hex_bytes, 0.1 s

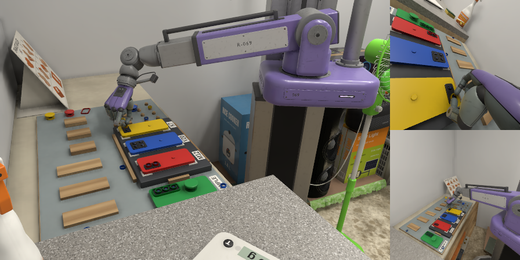R -236 480 971, 0 100 0, -35 0 -94, 0, tips 18 35 104, 19 59 104, 7 32 73, -8 28 67, -17 31 59. Base. Camera 526, 0 45 89, 100 0 0

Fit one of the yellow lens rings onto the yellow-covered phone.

800800800800800800FEC800800800800800800800800800800800800800800800800800800
